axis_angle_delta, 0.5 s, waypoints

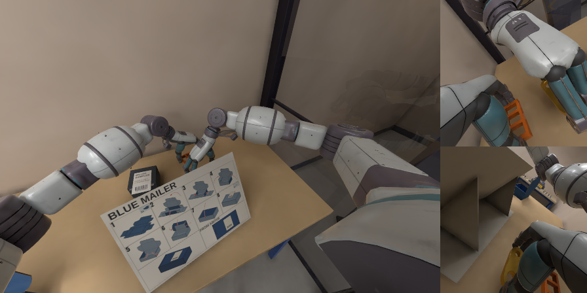R 592 -165 89, 0 0 -100, -21 98 0, 91, tips 22 5 155, 30 116 157, 5 117 155. L 709 -137 85, 0 0 -100, -23 97 0, 84, tips 21 -5 153, 29 -109 155, 6 -109 154. Base. Head -25 42. Camera 121 -35 664, 67 -31 -67, -42 -91 0

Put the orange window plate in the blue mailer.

right position: 0.0 0.0 9.8; gripper: 7.6; thumb: 0.1 3.2 -0.2; index: -0.1 -1.9 0.1; middle: 0.1 -1.4 -0.1
left position: 0.0 1.0 8.6; gripper: 6.9; thumb: 0.1 -2.9 -0.2; index: 0.0 1.9 -0.1; middle: 0.1 1.0 -0.1
base: 0.0 0.0 0.0
